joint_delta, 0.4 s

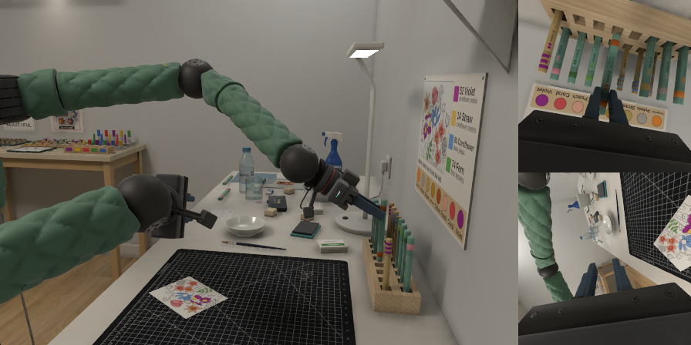R joints 60 47 -65 112 119 -42 39, 711 -10 204, -2 94 -34, 1 -34 -94, 28. L joints 100 27 -120 78 34 -43 92, 1100 150 169, 86 2 -50, -2 100 0, 15. Torso joints 601. Base. Camera 997 -750 457, -18 96 -22, 98 19 0

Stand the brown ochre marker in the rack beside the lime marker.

L485496495493480505518485 B500500500
